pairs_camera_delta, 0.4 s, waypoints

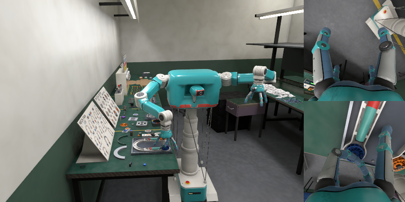R 90 299 1343, 2 96 29, 42 -27 87, 0, tips 0 -3 110, 80 0 120, 0 4 110, -75 0 122. L 725 4 1436, 2 95 30, -100 3 -3, 126, tips 0 73 123, 73 0 123, 0 -73 123, -73 0 123. Base. Camera 1516, -2 -96 -30

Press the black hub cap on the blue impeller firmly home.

R: position x=-1 y=+8 z=+3 rotation rx=+0.2 ry=-0.5 rz=-0.6 thumb thumb_x=+0 thumb_y=+9 thumb_z=-6 index index_x=+4 index_y=+0 index_z=-3 middle middle_x=+0 middle_y=-15 middle_z=-11 ring ring_x=-1 ring_y=+0 ring_z=+0 | L: position x=+0 y=-1 z=+0 thumb thumb_x=+0 thumb_y=+0 thumb_z=+0 | base forward=+0 left=+0 turn_left=+0.0
